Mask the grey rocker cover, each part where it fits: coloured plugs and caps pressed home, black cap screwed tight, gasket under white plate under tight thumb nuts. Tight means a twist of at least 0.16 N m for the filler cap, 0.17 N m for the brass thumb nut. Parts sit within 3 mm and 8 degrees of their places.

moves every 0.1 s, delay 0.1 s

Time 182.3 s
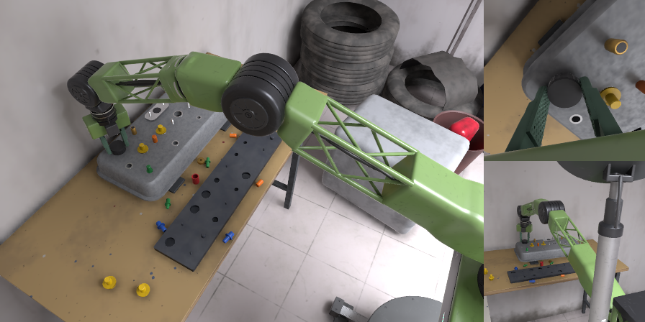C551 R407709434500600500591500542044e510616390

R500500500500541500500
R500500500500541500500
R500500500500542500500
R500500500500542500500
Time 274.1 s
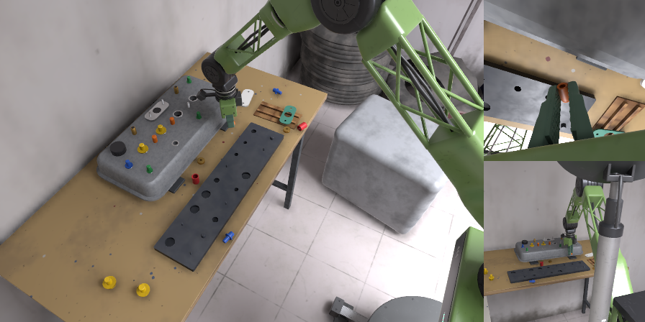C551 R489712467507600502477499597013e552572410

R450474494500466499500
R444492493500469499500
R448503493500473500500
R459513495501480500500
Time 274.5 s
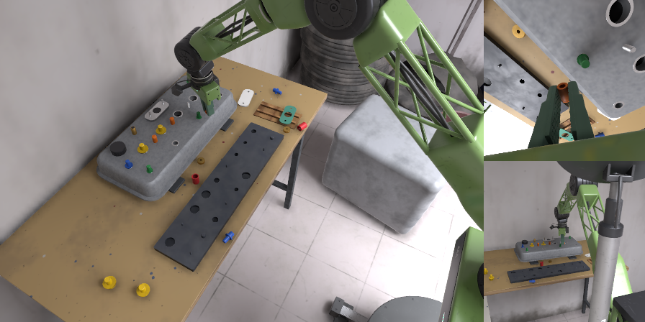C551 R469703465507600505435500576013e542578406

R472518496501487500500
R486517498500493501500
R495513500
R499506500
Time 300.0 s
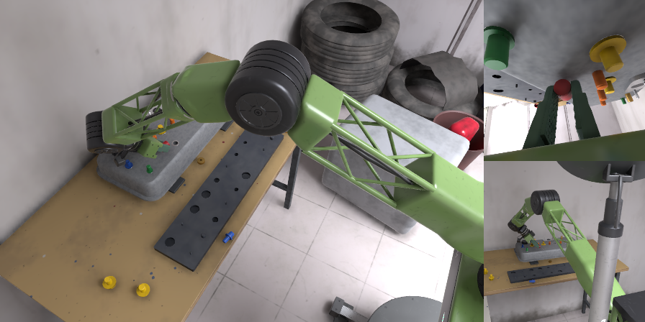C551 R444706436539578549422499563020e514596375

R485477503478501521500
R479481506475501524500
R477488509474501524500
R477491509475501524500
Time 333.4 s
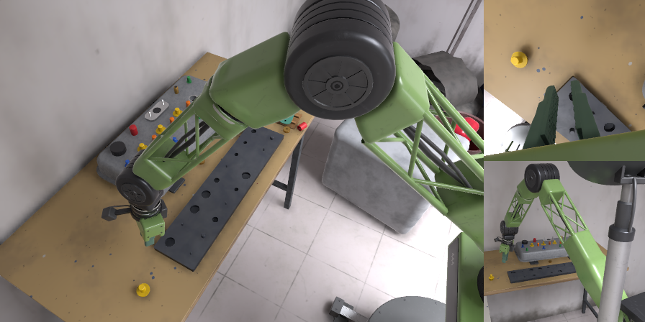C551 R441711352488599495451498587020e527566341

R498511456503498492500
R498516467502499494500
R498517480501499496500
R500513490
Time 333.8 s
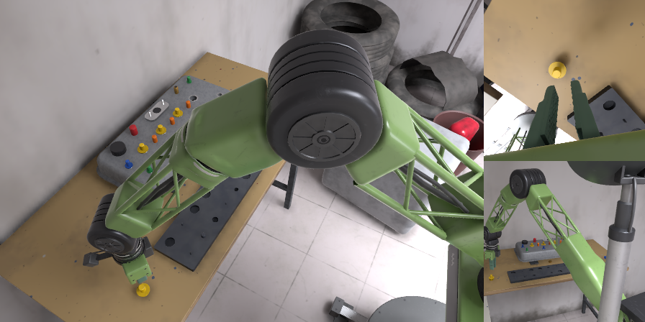C551 R440717335499600500449500586020e521572331

R500508496
R500504500
hold
hold
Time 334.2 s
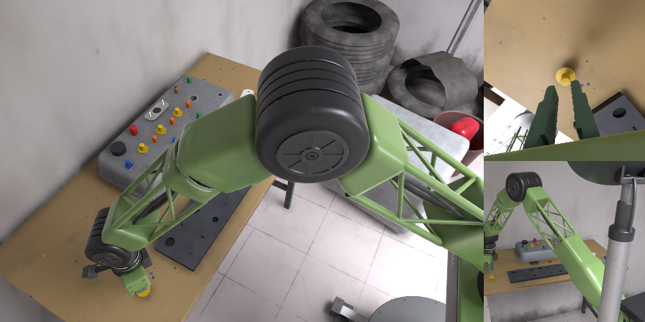C551 R440720333500600500449500586020e520573330

R500500500
R500504500
R499511501
R499517501501501499500
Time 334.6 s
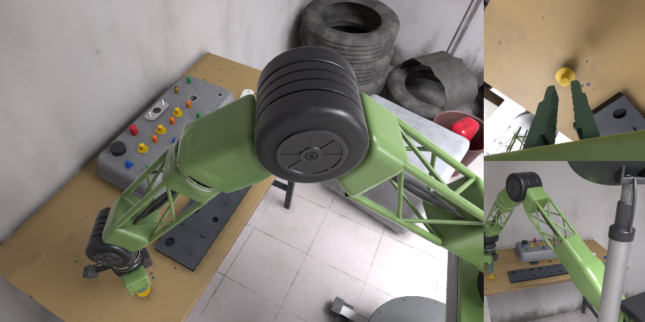C551 R440721334500600500449500586020e519574330

R499518500
R500515499500500500500
R500512501
R500507501
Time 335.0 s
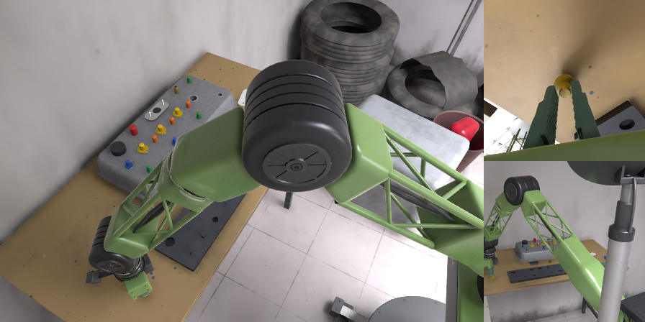C551 R440728334500600500449500586020e516578330

hold
hold
R500500500500500500480
hold
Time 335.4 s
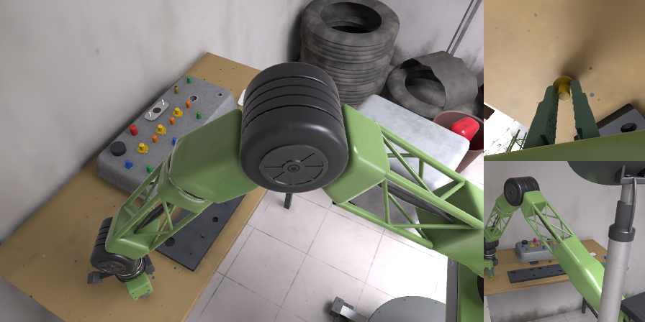C551 R440729334500600500449500586017e516579330

hold
hold
hold
hold
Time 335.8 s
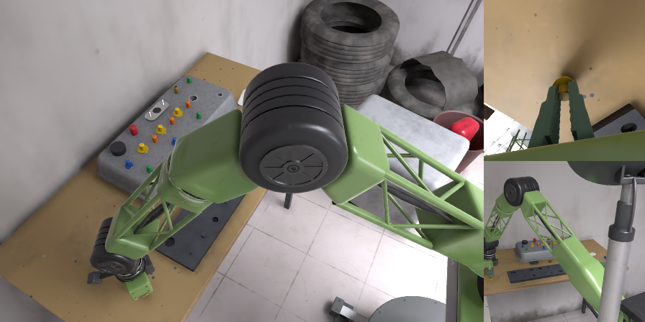C551 R440729334500600500449500586013e516579330

hold
hold
R500493500
R500484501
R501470505
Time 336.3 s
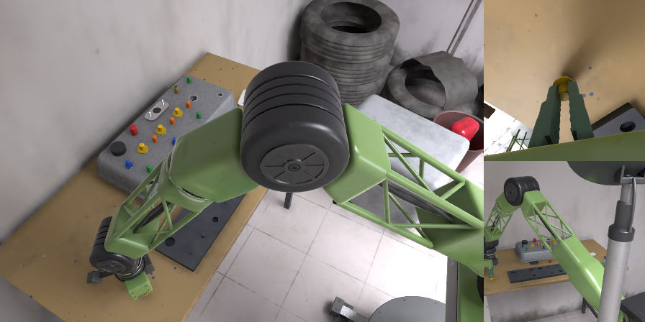C551 R440726334500600500449500586013e517577330

R502460511
R504455525
R504457538
R505466550
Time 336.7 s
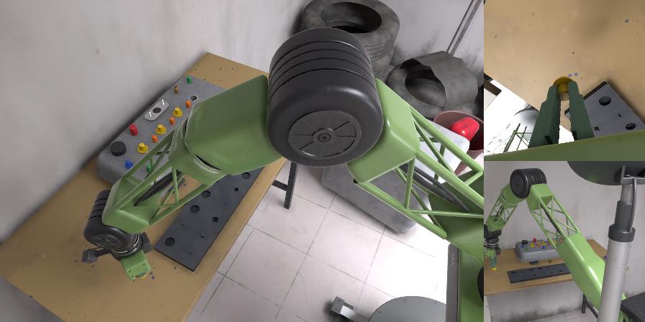C551 R441708344500600500449500586013e526567336

R506475556
R507484561
R507489562
R507494562
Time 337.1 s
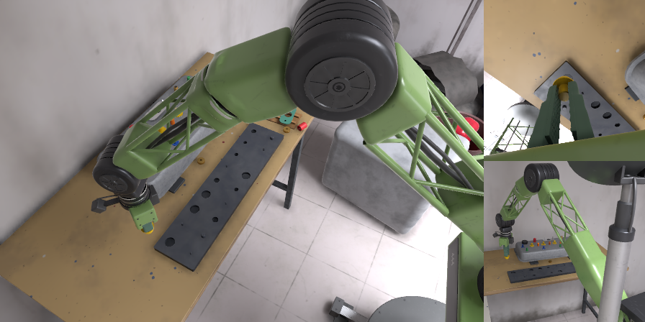C551 R444700369500600500449500586013e531563351

R507496562
R508498563
R508498563
R507498563
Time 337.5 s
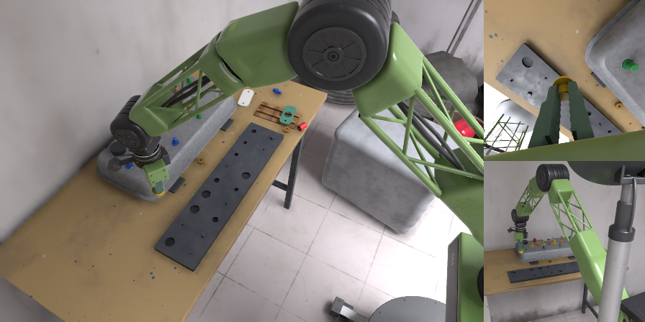C551 R447698396500600500449501586013e534565366

R507498563
R507498563
R507498562
R507498562
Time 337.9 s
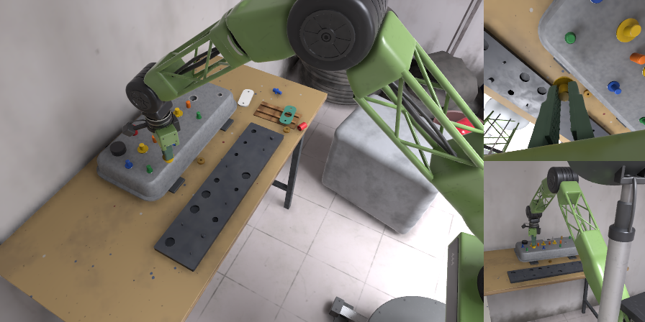C551 R450697423500600500449501586013e536569382

R507498563
R507498563
R507499562
R508497562
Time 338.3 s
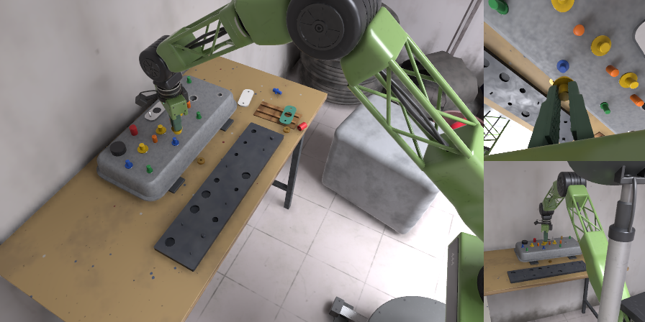C551 R453697449500600500449501586013e538576397

R508497563
R507499563
R507500562
R506505557
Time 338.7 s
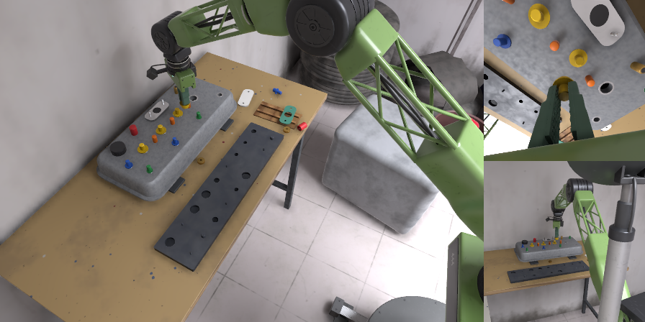C551 R456696476500600500449501586013e541587412

R506510550
R504518536
R503522522
R501520510
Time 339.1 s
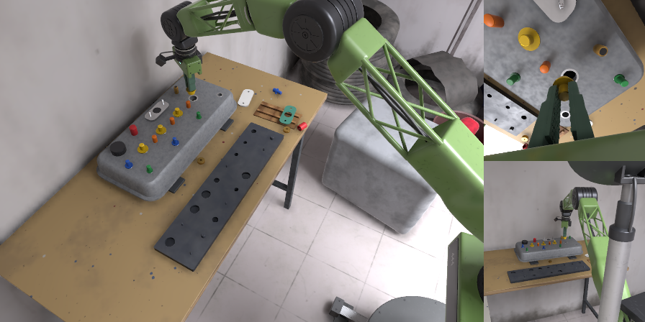C551 R458702492500600500449501586013e540598423

R501513504
R500506500
hold
hold
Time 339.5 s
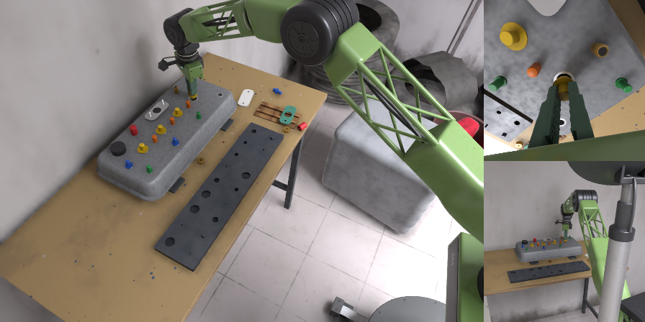C551 R458706493500600500449500586013e540600424

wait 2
R500501500
R501503500
R501504500
R500505500
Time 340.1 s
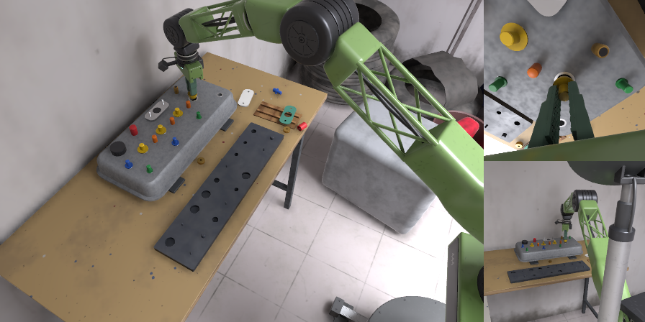C551 R459707493500600500449500586013e540600424

R500505500
R500506500
R500505500
R500506500
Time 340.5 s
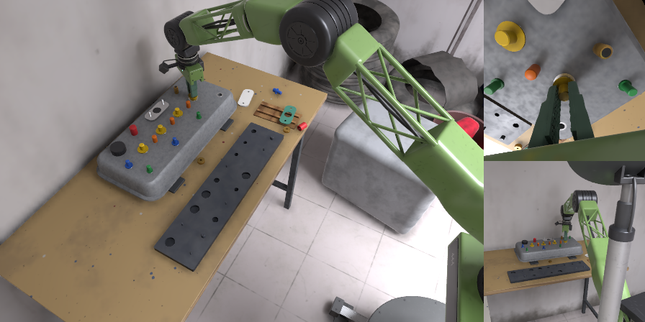C551 R459709493500600500449500586013e539601424

R500505500
R500505500
hold
hold
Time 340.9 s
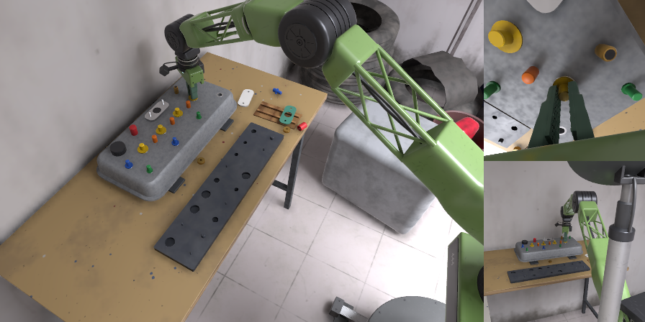C551 R459711493500600500449500586013e539602424

hold
R500505500
R500509500
R500512500
R500515500
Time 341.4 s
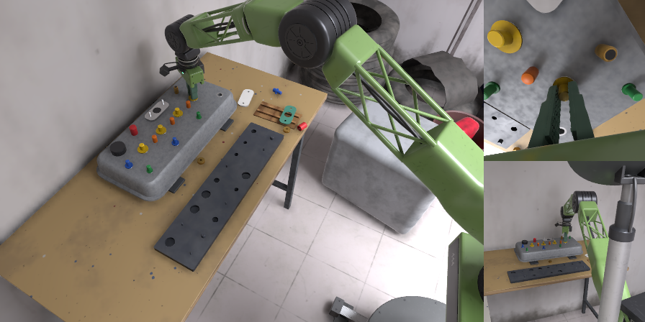C551 R459711493500600500449500586013e539602424

R500516500
R500517500
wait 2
R500512500
R500507500
R501503499
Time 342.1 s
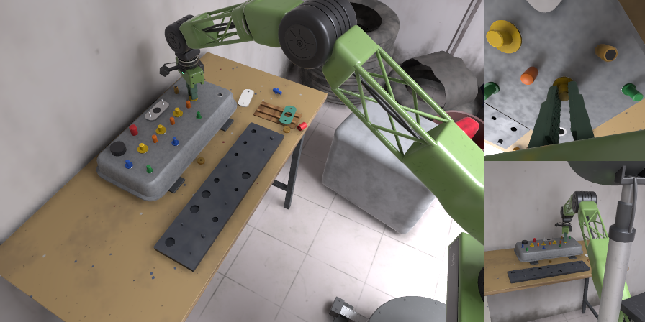C551 R459711494500600500449500586013e539602425

R501501499
R501500499
R501500500500499500510
hold
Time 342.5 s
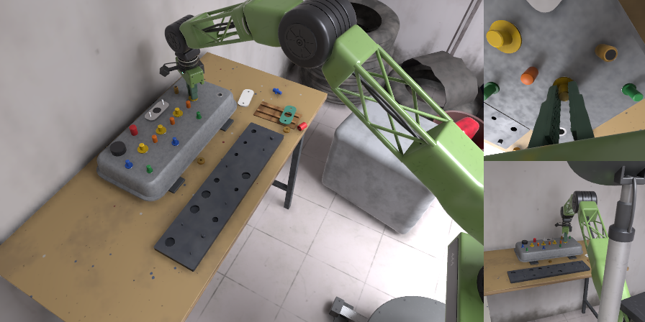C551 R459711494500600500449500586013e539602424

hold
hold
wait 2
R500495500
R500490500
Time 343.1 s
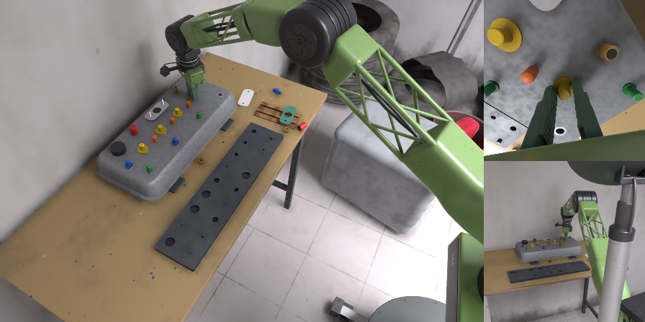C551 R459711494500600500449500586024e539601424

R501483500
R500481500
R500485500
R499492500
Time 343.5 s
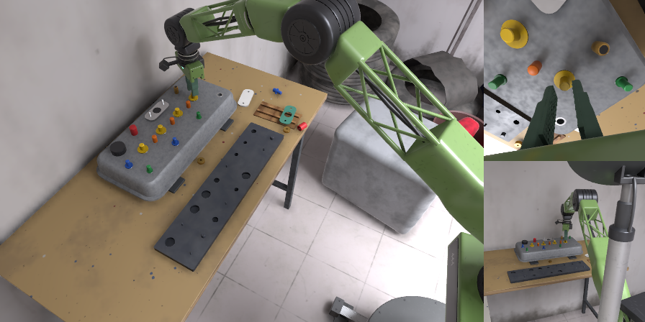C551 R459704494500600501449500586024e541598423

R500496500
R500498500
hold
hold
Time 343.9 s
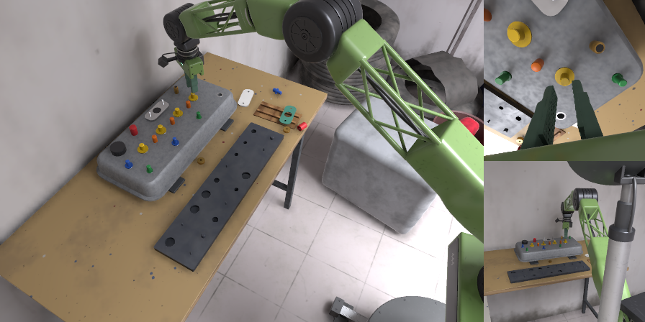C551 R459702493500600500449500586024e541598423

hold
B500500499
B500500491
B500500477
B500500460
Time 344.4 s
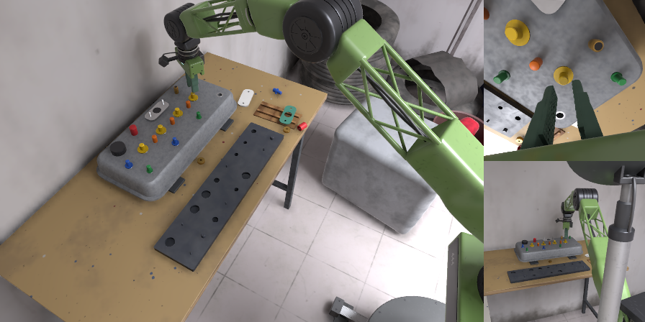C551 R462702497500600501450500587024e544598427

B500500446
B500500436
B500500431
B500500431
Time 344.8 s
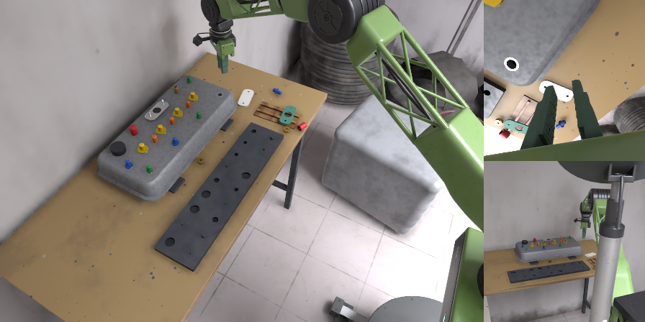C551 R494702529500600500465500594024e565598448

B500500436
B500500444
B500500456
B500500471
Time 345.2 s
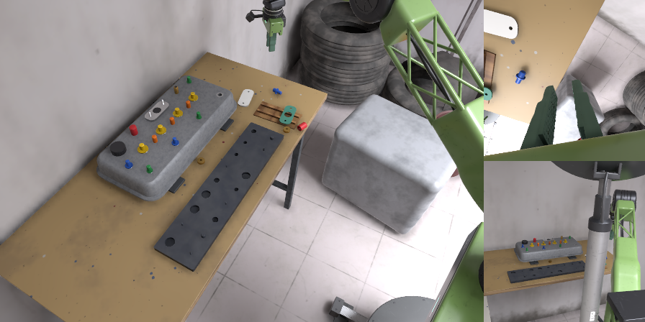C551 R536702558500600500483500598024e589598464

hold
hold
hold
hold
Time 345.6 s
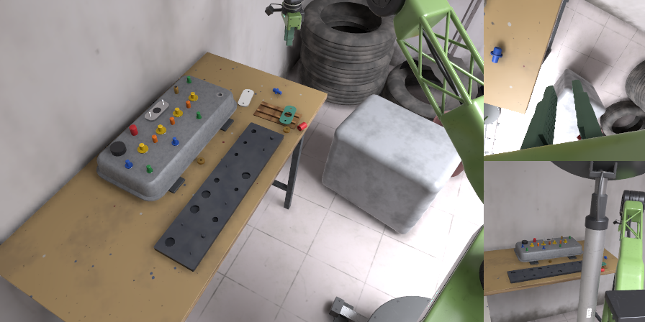C551 R543702562500600500486500599024e592598465

hold
hold
R500494498
R501488493499499501500
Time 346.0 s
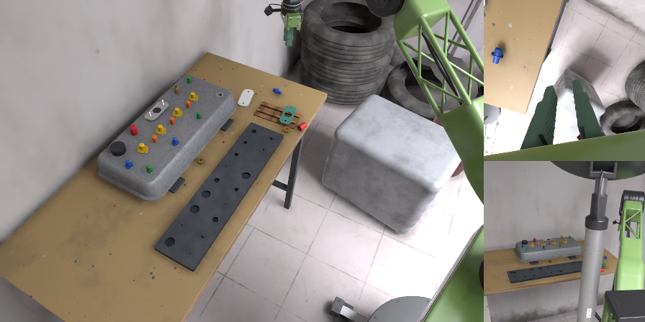C551 R543702562500600500486500599024e592597465

R504488478498496502500
R508495462497494504503
R510504447496491505500
R511512441495489507504
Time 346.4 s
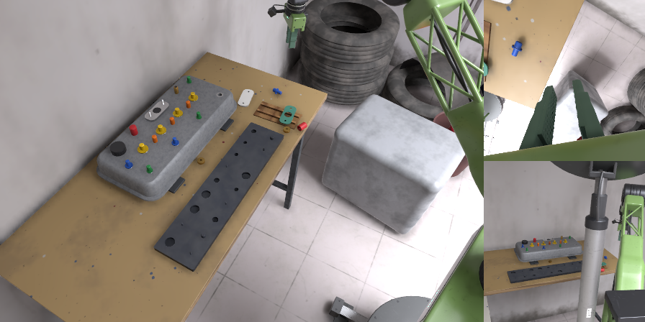C551 R546699547495600496477502597027e595583458

R510518438494487509500
R511518438494486509500
R511517438494486510500
R510517437494486511500
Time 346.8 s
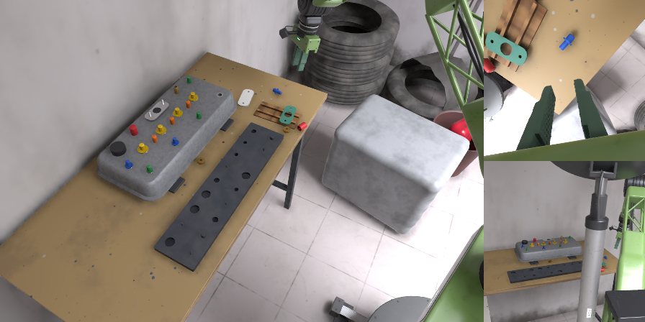C551 R551707521484598487458505591029e600571450

R511518438495486511500
R510517438495487510500
R509518442496488509500
R508518449497490508500
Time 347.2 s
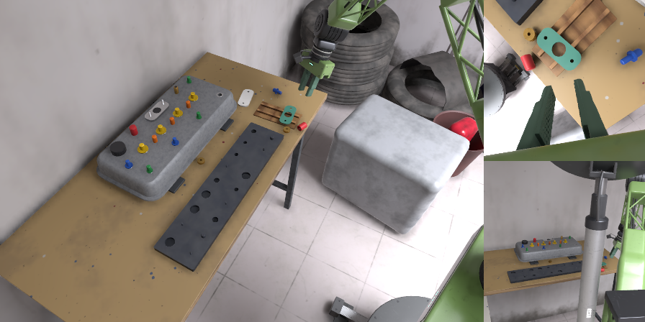C551 R555714495473593477441503581029e604564445

R504519460498493506500
R500519471498496504500
R498516483498497503500
R498511491
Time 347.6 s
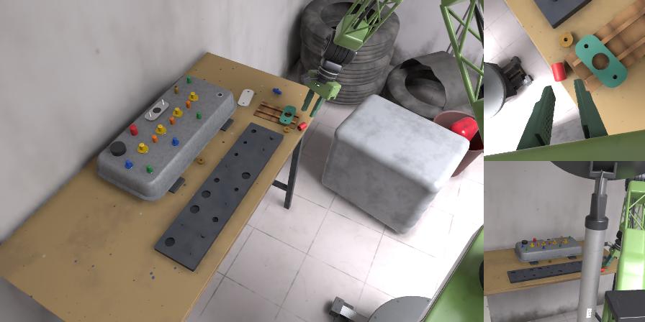C551 R556722482468591473435500576029e602565446

hold
R499502499
hold
hold
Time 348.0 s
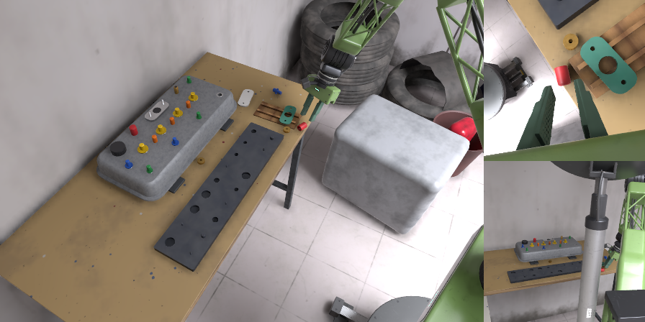C551 R556723481468590472435500576029e602566446

R497506497
R495512495
R494516494
R495515495
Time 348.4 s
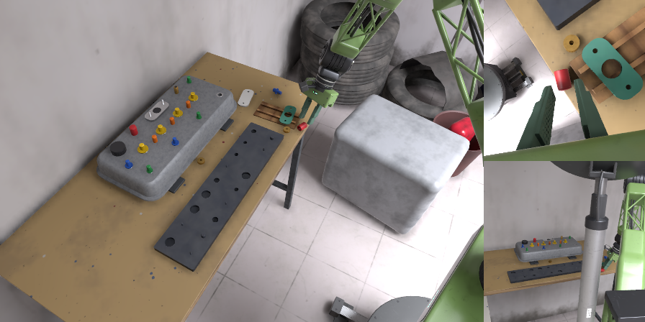C551 R554728479468590472435500576029e599569447

R496512496
R497508498501499500500
hold
R499501500500500500500
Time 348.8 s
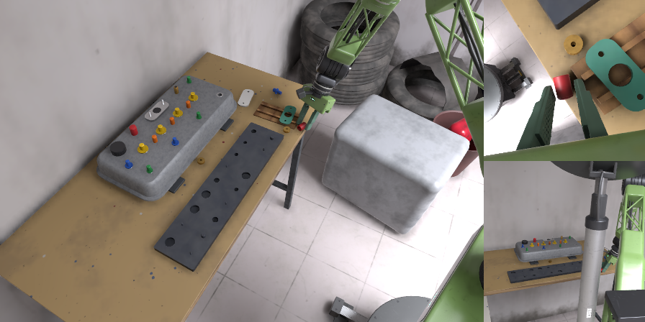C551 R552731478468591473434500575029e597571448

hold
R500500500500500500471
hold
hold
hold
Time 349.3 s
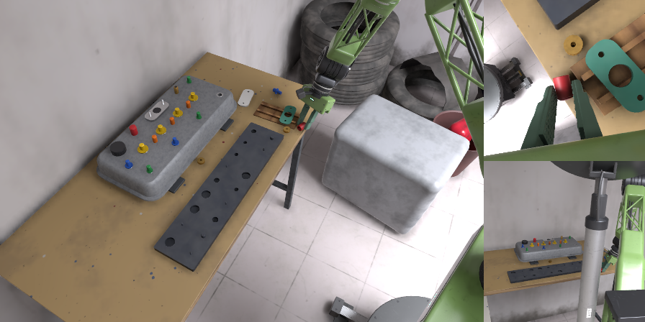C551 R552731478468591472434500575022e597571448

hold
hold
hold
hold
R500494500
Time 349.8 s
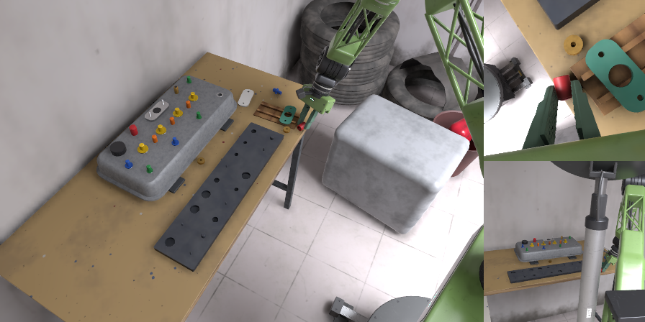C551 R552731478468591472434500575021e597571448

R499486501500502500500
R492474502498510499500
R484467503495520498500
R473467505493528498500
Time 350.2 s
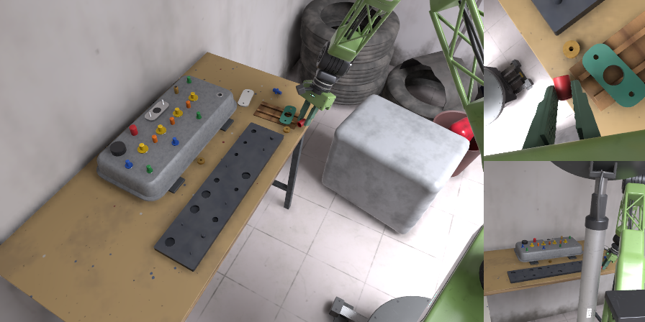C551 R550724479466590474442502582021e599565443

R465472507491533499500
R461480508490535500500
R461485508489535500500
R462489508488535501500
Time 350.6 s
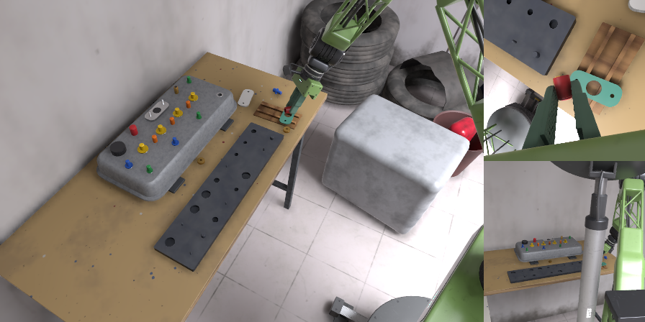C551 R536713481457588481487515598021e595561437

R464491508488535502500
R466492508487534502500
R466492507486533503500
R467493507485533504500
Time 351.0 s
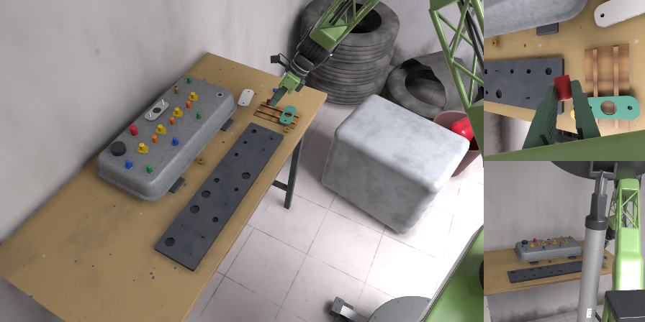C551 R520709485447584488535534587021e590562435

R468493506484533504500
R469494507483532505500
R469494507483531506500
R469494507482531506500
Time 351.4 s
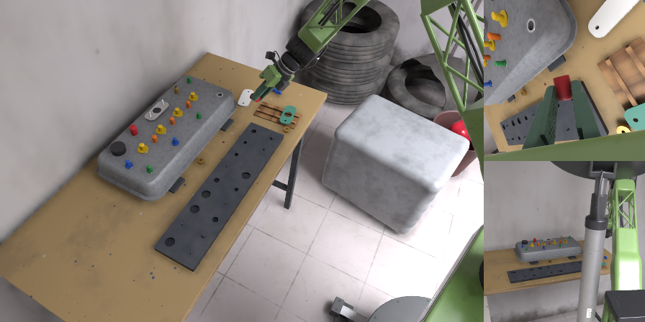C551 R507706488439579496567554551021e585564433

R469493506481531507500
R470493507481530508500
R469492507480529508500
R469492507479528509500
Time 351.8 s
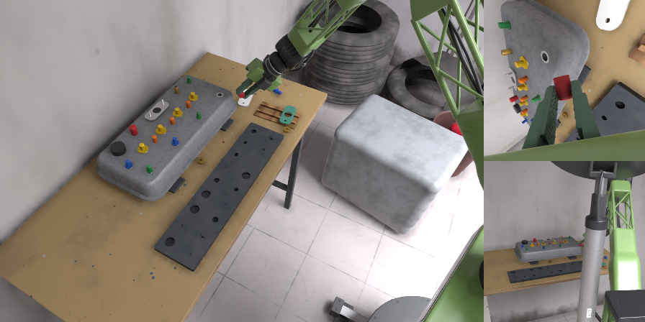C551 R493703490431572504572569501021e579566432

R469492507479528510500
R469492507479527510500
R468492506478527511500
R468493507477526512500
